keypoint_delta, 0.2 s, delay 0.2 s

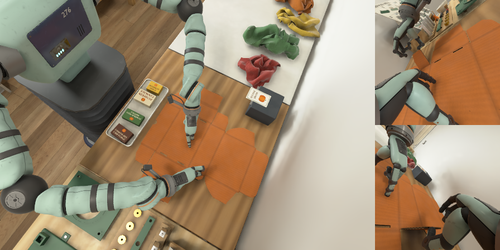R 62 716 110, 39 91 15, 85 -42 33, 24, tips 15 15 89, 13 68 92, 5 37 62. L 47 770 278, 0 100 -1, -11 1 99, 63, tips 13 13 102, 13 -89 103, 6 -37 62. Base. Camera 780, 5 92 38, 100 -6 0

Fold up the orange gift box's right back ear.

R536495545478507491488510495t503495500i500500499m500500499 L500510500500498488496500520t501487503i503515504m500500500 B500500500
